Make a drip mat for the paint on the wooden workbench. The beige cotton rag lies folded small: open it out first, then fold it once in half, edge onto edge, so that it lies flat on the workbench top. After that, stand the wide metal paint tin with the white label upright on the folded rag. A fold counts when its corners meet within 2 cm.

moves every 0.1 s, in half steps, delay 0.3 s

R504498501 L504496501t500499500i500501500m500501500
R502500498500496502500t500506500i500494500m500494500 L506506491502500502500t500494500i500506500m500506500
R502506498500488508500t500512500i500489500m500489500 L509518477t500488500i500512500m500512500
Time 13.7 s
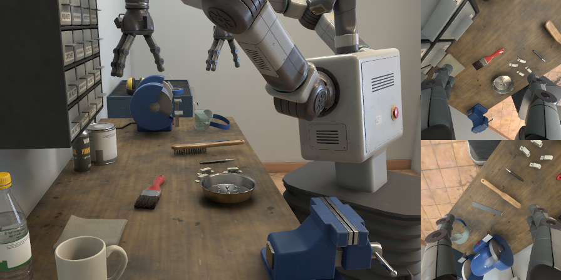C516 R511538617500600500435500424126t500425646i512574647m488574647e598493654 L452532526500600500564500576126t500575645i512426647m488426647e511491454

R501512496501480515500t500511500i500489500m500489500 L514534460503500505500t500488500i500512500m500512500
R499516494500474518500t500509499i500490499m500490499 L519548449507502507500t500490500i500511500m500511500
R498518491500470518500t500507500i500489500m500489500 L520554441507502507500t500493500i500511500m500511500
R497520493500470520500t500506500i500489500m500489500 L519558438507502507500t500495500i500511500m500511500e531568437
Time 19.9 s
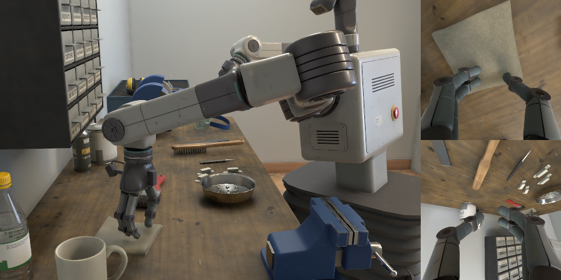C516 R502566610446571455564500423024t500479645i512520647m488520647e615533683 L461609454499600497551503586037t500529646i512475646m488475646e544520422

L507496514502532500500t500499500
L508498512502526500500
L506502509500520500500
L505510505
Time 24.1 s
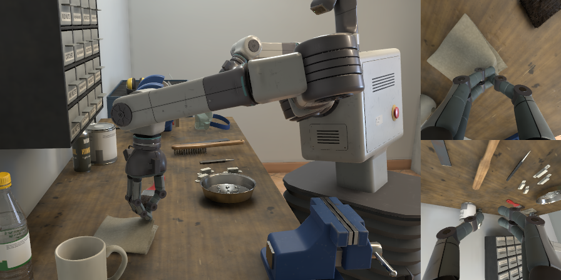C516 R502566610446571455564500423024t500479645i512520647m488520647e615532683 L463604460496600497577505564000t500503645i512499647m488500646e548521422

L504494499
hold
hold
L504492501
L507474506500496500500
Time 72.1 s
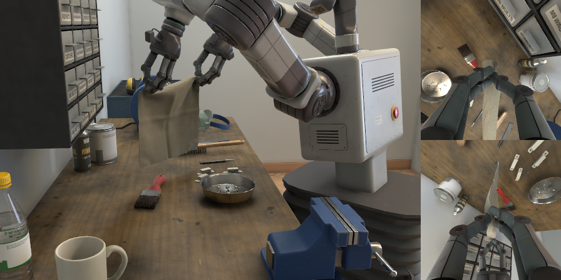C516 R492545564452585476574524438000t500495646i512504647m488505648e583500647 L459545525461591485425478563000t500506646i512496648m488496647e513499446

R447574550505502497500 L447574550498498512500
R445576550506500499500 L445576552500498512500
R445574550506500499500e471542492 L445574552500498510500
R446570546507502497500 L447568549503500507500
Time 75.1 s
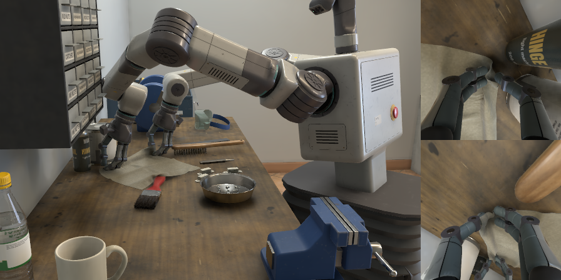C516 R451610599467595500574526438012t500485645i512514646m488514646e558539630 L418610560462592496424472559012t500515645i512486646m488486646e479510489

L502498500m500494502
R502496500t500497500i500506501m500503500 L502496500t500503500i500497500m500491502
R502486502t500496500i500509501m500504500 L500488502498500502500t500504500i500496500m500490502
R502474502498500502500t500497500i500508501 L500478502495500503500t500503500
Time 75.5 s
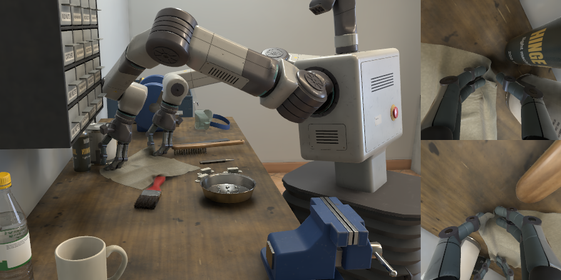C516 R451610599467595500574526438017t500482645i512516646m488517646e558539630 L418610560462592496424472559018t500518645i512483646m488483646e479510489

R511468494491498502500t500497500m500504500 L513470495490498510500t500503500i500496500m500492501e506484511
R530468482485498501500t500497500i500501500 L531468480485496515500t500503500m500500499e509480506
R552474464482498498500 L552474464478496508500m500503499e511480496
R565482450481498492500i500499500 L565482450476498495500m500504499
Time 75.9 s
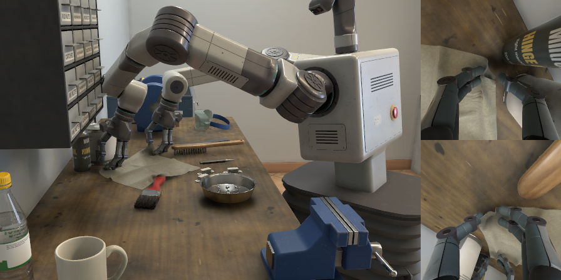C516 R450608599467594499574525437026t500479646i512523647m488520646e558538630 L418608560461592493425472560027t500521645i512480646m488474648e479509490

R571494441484498489500 L571492441479502483500
R566500444486500489500 L565500442482502478500
R554500454488500489500 L552502453488500479500m500501500
R538500471491500492500 L537500471491500486500
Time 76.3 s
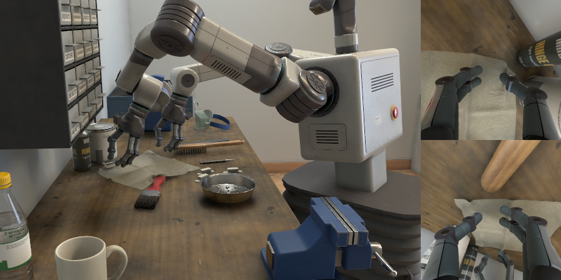C516 R463604589471595485576513436029t500476646i512523647m488522646e563534640 L431603550460589478424482563030t500524645i512477647m488476647e483504486

R523500488 L521498488
hold
hold
hold
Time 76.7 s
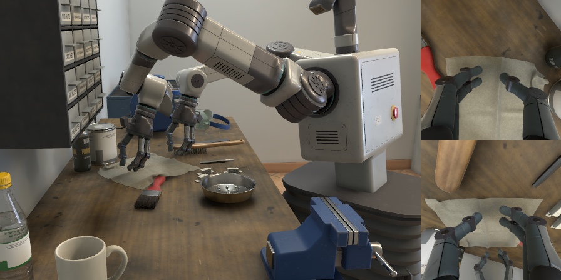C516 R471604581476595480576505435029t500476646i512523647m488522646e564534642 L439604543470591472424494564030t500524645i512477647m488477647e484504481

R492500500497498495500 L495498503497500493500
R481502504492498490500 L486502507493500486500
R470506508486498487500 L479506514489498482500
R465510509484498487500 L476510518489498482500
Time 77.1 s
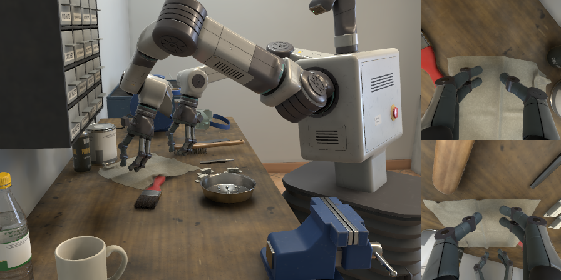C516 R471604581476595479576505435029t500476646i512523647m488522646e565534643 L439604543470591472424495564030t500524645i512477647m488477647e484504482

R476516507488500489500 L483514513493498486500
R489518502493500494500 L493518507496500491500
R500520500 L500518502
R502518500t500503500i500497500m500498500 L504518501500500500500t500497500i500503500m500503500
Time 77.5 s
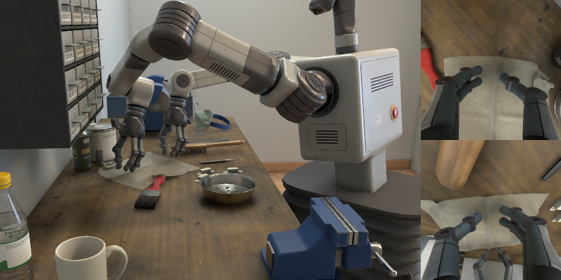C516 R465607583486594470577491437029t500476646i512523647m488522646e561541637 L434607546483592465423510563030t500524645i512477647m488477647e480507490

R504512501500500500500t500505500i500495500m500496500 L504510501t500495500i500505500m500505500
R502504500498500498500t500505500i500495500 L502504500498500498500m500505500
R504504501496500497500t500505500i500495500m500496500 L502502498497500495500t500495500i500505500m500505500
R504504499497500495500t500505500i500495500m500496500 L502502498495500495500t500495500i500505500m500505500
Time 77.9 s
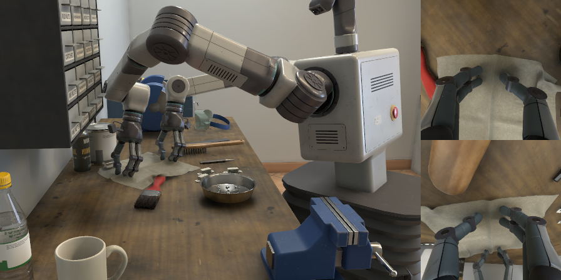C516 R464611583488594468577489437027t500477645i512522647m488522646e559546634 L434611546485592464423512563027t500523645i512479647m488478647e478509494

R504504499495500493500t500505500i500495500m500496500 L502502498495500495500i500505500m500505500e492516511
R505504497495500493500t500504500i500495500m500496500 L502502498495500493500t500496500i500505500m500505500e491520506
R504504499495500493500t500504501i500495500m500496501 L503502496493500493500t500496501i500505500m500505500e490522510
R507504497493500493500t500504501i500495500m500496501 L502502498491500492500i500505500m500505500
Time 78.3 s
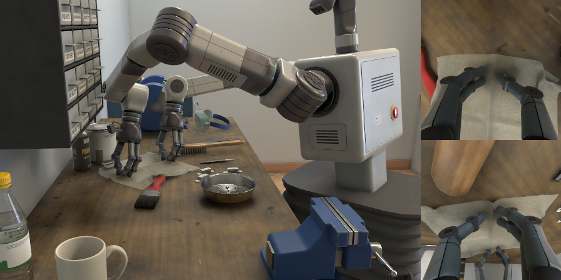C516 R463611583490594466576486437016t500483645i512516647m488517646e559547633 L433611547487591462424516563016t500517645i512484647m488484647e478510495

R506504499492500490500t500504501i500494500m500495500 L502502498490500490500t500496501i500505500m500505500e490522518
R504504499492500490500t500504501i500494500m500494500 L502502498492500490500t500496500i500505500m500506500
R504504499495500493500t500504500i500494499m500494499 L503502496495500493500t500496500i500505500m500506500
Rt500504501i500494500m500494500 Lt500496501i500505500m500506500
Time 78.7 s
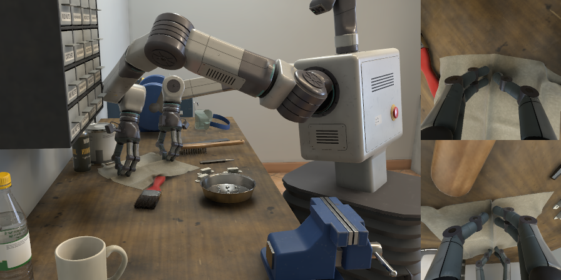C516 R463611583494592462576480438006t500488645i512510647m488513647e558549631 L433611547492590458425522562005t500512645i512490647m488490647e476513497

Rt500504500i500494500m500494500 Lt500496501i500505500m500506500
Rt500505500m500495500 Lt500495500i500505500m500506500
Rt500502499i500498499m500499499 L502502498498500500500t500497499i500502499m500503499
Rt500506497i500495498m500496498 Lt500493497i500505498m500507497
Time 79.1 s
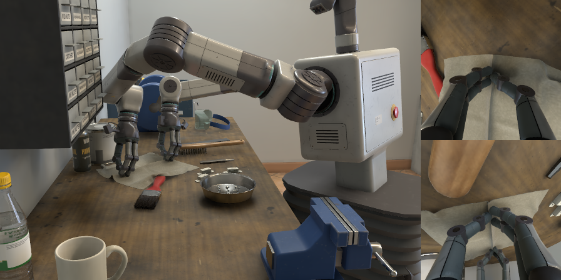C516 R463611583498591460575475438000t500493646i512505647m488505647e557551627 L433611546496589455426527561000t500507646i512496647m488494648e476515499

Rt500509495i500492496m500494497 Lt500489495i500507497m500510496
Rt500511495i500490496m500493497 Lt500488495i500508497m500511496
Li500507497
R504504501
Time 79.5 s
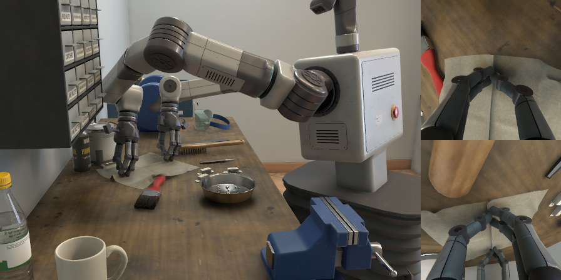C516 R463611583498591460575474438000t500496645i512505647m488501646e557551627 L433611546496589455426528561000t500506646i512499647m488494648e475515499

hold
R504500501503500505500 L503498496503500505500
R504492499508500510500 L503492496508500512500
R506482499513502517500 L503480496512502521500
R506470499518502524500 L505468497517502528500m500511495
R508466500517502526500t500506498i500492497m500497499 L509466498517502528500t500491496i500504498m500509496
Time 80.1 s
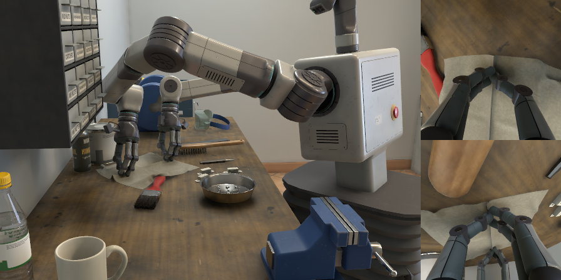C516 R463611583496592461575477438000t500496645i512505647m488502646e557550627 L433611546495590456425526561000t500506647i512499647m488494648e476515498

R509474498513500519500t500505498i500493497 L509474498512502521500t500493497i500503499m500507497
R506484501508500512500t500504499i500494498m500498500 L504484499507500514500
Rt500504498m500498499 L500494500503500505500
L500498500
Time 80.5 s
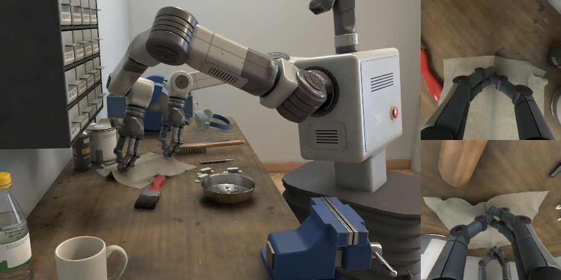C516 R464606583481594472576496436000t500496645i512505648m488502646e561542636 L434606546477591466424505564000t500506647i512499647m488495648e479510489

L502498500500500500500
hold
hold
hold
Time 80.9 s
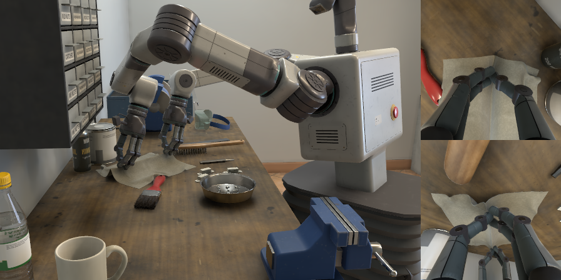C516 R463605583478594474576500436000t500496646i512504648m488502646e562539638 L433605546474591469424500564000t500506647i512499647m488494648e480509486

L502496498
hold
Rt500504498m500498499 Lt500494497i500502498m500506497
Rt500496500i500503499m500506500 L502498498t500502498i500495499m500499498
R504498501t500485500i500514499m500516500 Lt500513499i500483500m500487499
Rt500479500i500520499m500520500 L504500501t500519499i500481500m500482499
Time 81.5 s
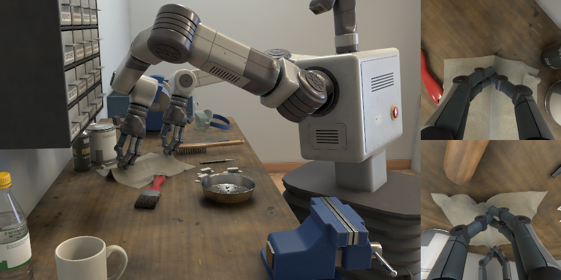C516 R463605583478594474577500436000t500496645i512504648m488502646e562539638 L433605546474591469424500564000t500506647i512499647m488494648e480508486

R504500501m500518501 L504500501i500481501m500483500
Li500489500
R504500499 L502498500
Rm500502500 L502500500
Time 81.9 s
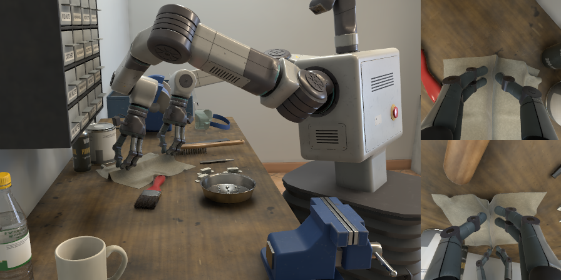C516 R464605583478594474577500436024t500478646i512520647m488520646e562540638 L433605546474591469424500564024t500522645i512481647m488480647e480509486

R504502499498500500500 L504502501500500498500
R502508500497500495500 L502506498504500493500
R502514502495500493500 L500512498505498487500
R502516500496498491500 L500518498506498483500
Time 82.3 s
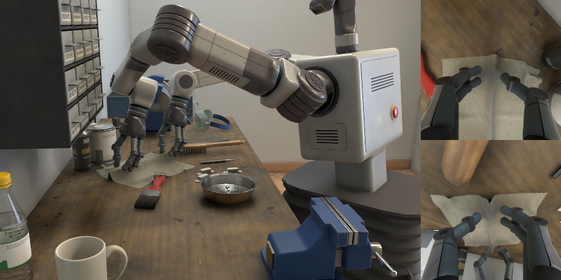C516 R464606583478594474576500436032t500475645i512524647m488524647e562540638 L433606546474591469424500564033t500525645i512476646m488476647e480509486

R502516500494498491500 L502518498506498483500
R502514498494498491500 L502514498505498485500
R502510498495500493500t500504500i500496500m500496500 L502510498504498489500t500497500i500504500m500504500
R504504501t500505500i500495500m500495500 L502504500502498492500t500496500i500505500m500505500
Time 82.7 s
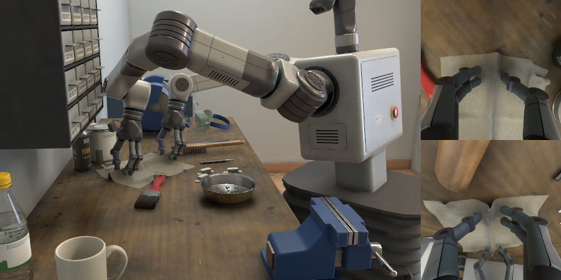C516 R463610583485594470577492436032t500475645i512524647m488525647e560545635 L433610546486595472423507564033t500525645i512476646m488475647e478513485

R504504501498500498500m500495500 Lm500505500
R500504500497500495500t500504500i500495500m500495500 L499504496496500497500t500496500i500505500m500505500
R498504498495500493500t500504500i500495500m500495500 L497504495496500497500t500496500i500505500m500505500
Rt500504500i500495500m500495500 L497504495495500495500i500505500m500505500
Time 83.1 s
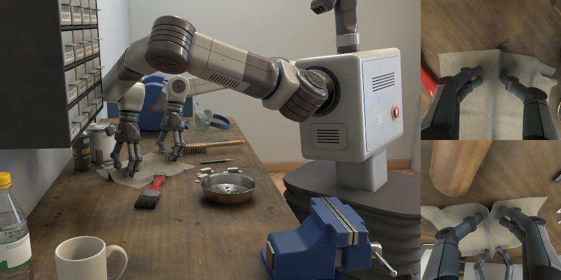C516 R464611583488594467577488437024t500479645i512520647m488521647e559547633 L434611547492596474423511563026t500522645i512480646m488480647e477515486

R500504498497500495500t500504501i500495500m500495500 L497504495495498495500t500496501i500505500m500505500
R498504498495498493500t500504501i500495500m500495500 L495504497495498493500t500496501i500505500m500505500
R498504498494498491500t500504500i500495500m500495500 L495504497493500493500t500496500i500505500m500505500
R496506497492500488500t500505500i500495500m500494500 L493506494493500493500t500495500i500505500m500505500
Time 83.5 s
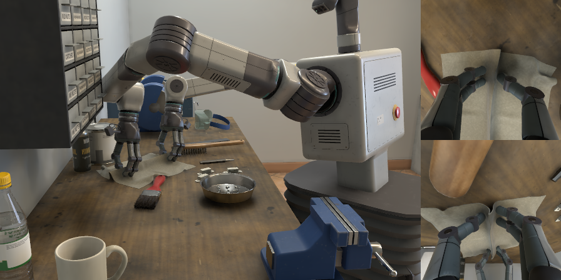C516 R464611583490593465576485437016t500482645i512516647m488516647e559548631 L434611546494596471424514563017t500519645i512485647m488484647e477515487

R496506499492500488500t500505500i500495500m500494500 L493506494494500491500t500495500i500505500m500506500
R499504496494500491500i500495500m500494500 L493504493494498491500t500496500i500505500m500506500
R496502497495500495500t500504501i500495500m500494500 Lt500495500i500505500m500506500
Rt500504501i500495500m500494500 L489504494498498498500t500495500i500505500m500506500
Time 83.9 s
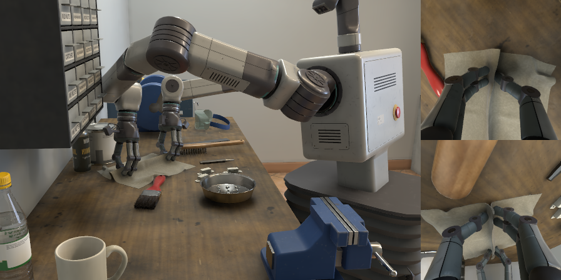C516 R464611583497592460575475439003t500489645i512509647m488509647e557551625 L435611547499594467425521563005t500512645i512491647m488491647e476516492

Rt500505500i500494500m500494499 Li500505500m500506500
Rt500506500i500494500 Lt500495500i500506500m500505499
Rt500505498i500496498 Lt500498499i500503499m500504498
Rt500509496i500492496m500491496 Lt500493497i500506497m500507497
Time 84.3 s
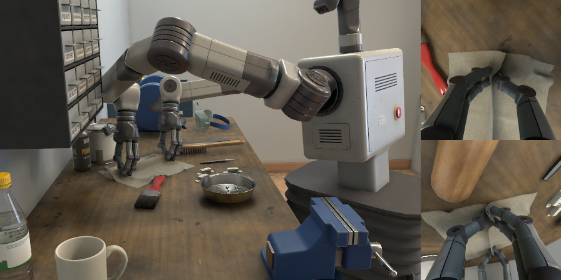C516 R464611584499591458575473439000t500492646i512506648m488505648e556553624 L435611547501594465425524562000t500509646i512495647m488495648e476516493

Rt500512494i500489495m500488495 Lt500490496i500509496m500510496
R495504495m500488495 Lt500488495i500510495m500511495
Lt500490496i500508496m500510496
Lt500491496i500507497m500509496
Lt500492497i500506498m500508497
Lt500493497i500505498m500507497
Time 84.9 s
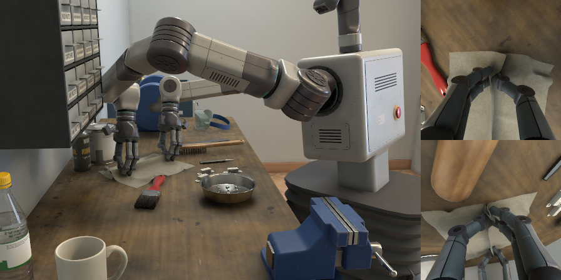C516 R464611584499591458575472439000t500493646i512505648m488504648e556553623 L435611547501594465425524562000t500509646i512496647m488496648e475516494

hold
R495500497504500503500 L491500492499498504500
R495492497508500510500 L491492492500498512500i500506497
R498482500513502517500 L495480497500500522500m500508497
R506468501515502526500 L502468500502502531500t500491497i500507497
R514458503516500530500t500511495 L514460503501504537500t500493497i500505497m500507497
R517456506518500532500t500512494 L517454506500502539500i500505498e517466497
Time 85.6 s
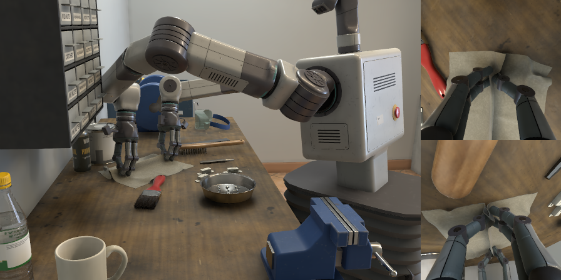C516 R463611583497592460575476439000t500493646i512505648m488504648e557551626 L434611547498594465424522562000t500509646i512496648m488496648e476515493

R513452509516500530500e523444537 L511452508499502535500e516470503
R502446511511500525500 L498448510499500524500e513474505
R493438513508500522500 L490440510501500516500e509486498
R489434512504498519500t500512495 L488434510502500511500e503500486
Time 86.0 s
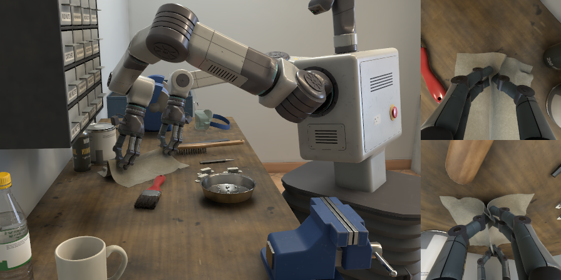C516 R463604584478593472577499437000t500493646i512505648m488504648e562540640 L434604547475591466422502563000t500509646i512496647m488496648e480507489

R489432514505498517500 L487432512502500509500t500492497i500506497m500508497e504498493
R486434520503498517500 L484432517502498509500t500491496i500507497m500508496e505490507
R480442527503498515500 L476442526504498511500t500490496i500508497m500509496
R471456535504500513500 L469460531504500509500t500489495i500508496
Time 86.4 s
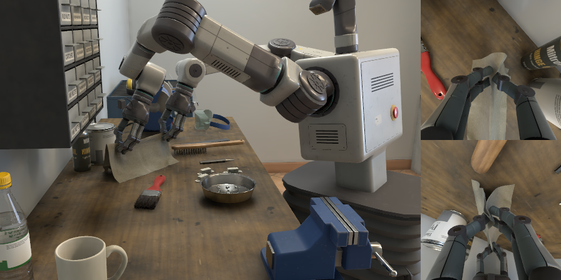C516 R462592586462590477576516438000t500492646i512505648m488504648e566530645 L432592550462586467423491563000t500509646i512496648m488496648e483503487

R467472534504500511500 L465472532505500507500t500488495i500509496m500510495
R467482530504500509500 L466482528505500507500e485518522
R478488520 L476488520e484524511
R492492509502500502500 L491494506502500502500
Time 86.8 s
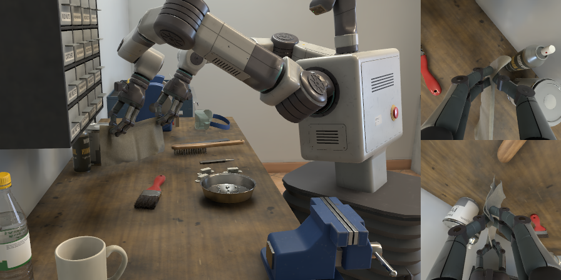C516 R457580591453586479575526439000t500493647i512505648m488504648e568526646 L427580555456585469424484562000t500509646i512496648m488496648e484501489

hold
hold
hold
hold
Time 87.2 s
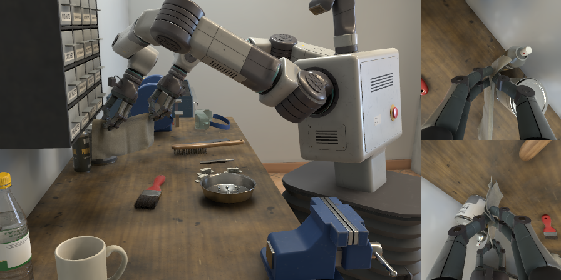C516 R451578596449584481574531440000t500493647i512505648m488504648e567526645 L421578559454584471424480562000t500509646i512496647m488496648e482503491

hold
hold
hold
hold
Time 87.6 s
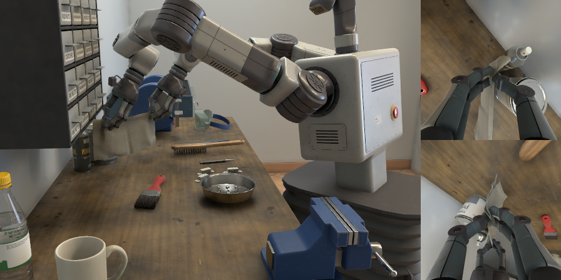C516 R451578596449584481574531440000t500493647i512505648m488504648e567526645 L421578559454584471424480562000t500509646i512496647m488496648e482503491

hold
hold
hold
hold
